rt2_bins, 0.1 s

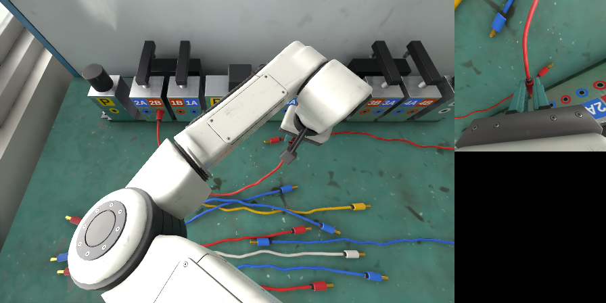R 728 20 92, 18 -7 -98, 41 91 1, 15. Base. Head 0 67. Camera 500 195 542, 39 0 -92, 0 -100 0

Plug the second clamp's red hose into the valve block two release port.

0 134 134 130 128 127 143 254 128 128 128 128 128
